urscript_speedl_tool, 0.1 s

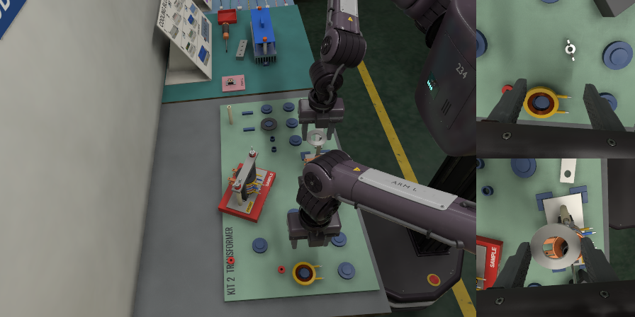R 158 727 630, 0 100 1, 100 0 -3, 57. L 107 792 341, 0 100 1, 100 0 5, 65. Base. Camera 1659, -7 79 61, 100 9 0

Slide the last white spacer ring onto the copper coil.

speedl(in_tool([-0.113, 0.061, 0.092, -0.04, 0.02, -0.22]), a=5) # right
rq_move(144) # right
speedl(in_tool([-0.158, -0.053, 0.075, 0.00, 0.00, 0.00]), a=5) # left
rq_move(104) # left
set_base([0.000, 0.000, 0.00])
